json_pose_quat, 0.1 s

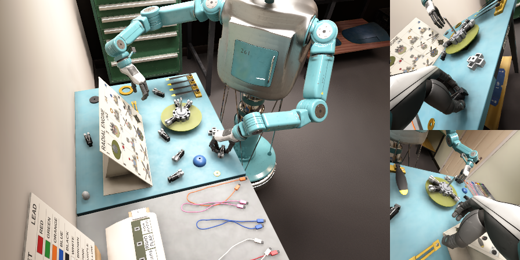R 461 -401 113, 0 0 -100, 26 97 0, 51, tips 15 14 125, 21 80 125, 4 80 125. L 501 38 19, -1 0 -100, -25 97 0, 24, tips 15 -27 124, 21 -65 126, 4 -67 125. Base. Camera 1258 310 962, -61 -33 -72, -49 87 2
{"right": {"position": [0.461, -0.401, 0.113], "rotation": [0.001, 0.130, 0.992, -0.001], "gripper": 0.051, "thumb": [0.015, 0.014, 0.125], "index": [0.021, 0.080, 0.125], "middle": [0.004, 0.080, 0.125]}, "left": {"position": [0.501, 0.038, 0.019], "rotation": [0.003, 0.125, -0.992, -0.001], "gripper": 0.024, "thumb": [0.015, -0.027, 0.124], "index": [0.021, -0.065, 0.126], "middle": [0.004, -0.067, 0.125]}, "base": [0.000, 0.000, 0.000]}

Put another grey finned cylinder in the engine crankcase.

{"right": {"middle": [0.004, 0.081, 0.125]}, "left": {"gripper": 0.017, "thumb": [0.015, -0.028, 0.124], "index": [0.021, -0.060, 0.125], "middle": [0.004, -0.062, 0.125]}}
